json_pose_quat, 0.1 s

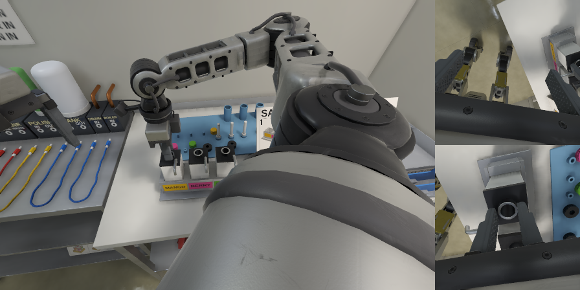R 363 -296 171, 0 0 -100, 60 -80 0, 27. L 396 -78 335, 0 0 -100, 0 -100 0, 110. Base. Head -61 46. Camera 80 -70 540, 34 -61 -72, -87 -49 0
{"right": {"position": [0.363, -0.296, 0.171], "rotation": [0.001, -0.949, -0.315, 0.002], "gripper": 0.027}, "left": {"position": [0.396, -0.078, 0.335], "rotation": [0.000, 1.000, 0.001, 0.000], "gripper": 0.110}, "base": [0.000, 0.000, 0.000], "head": [-1.057, 0.798]}

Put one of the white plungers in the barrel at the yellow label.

{"right": {"position": [0.363, -0.296, 0.178]}}
